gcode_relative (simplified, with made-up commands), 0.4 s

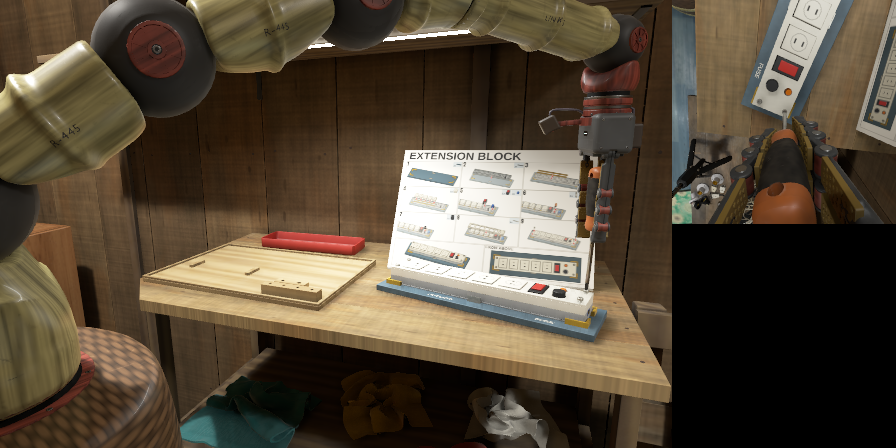R 757 -384 959, 0 -1 -100, 89 46 0, 27. Base. Camera -48 -530 1130, 74 64 -21, 65 -76 -2

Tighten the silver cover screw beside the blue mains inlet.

G91 G1 X-3.9 Y0.7 Z-0.1 A0.3 B0.3 C-50.1 S0.0
